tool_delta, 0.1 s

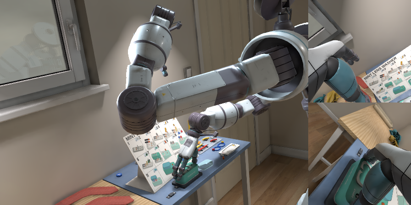R 66 689 1294, -17 98 13, -63 -1 -77, 119, tips 21 -16 150, 30 135 150, 6 133 155. L -32 180 1259, 0 100 0, 73 0 -68, 119, tips 22 14 152, 30 -130 154, 6 -130 154. Base. Camera 740, -3 24 97, 99 14 0

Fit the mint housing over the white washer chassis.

R503500514501501500496t501542503i500470506m500481501 L499499500 B500500500
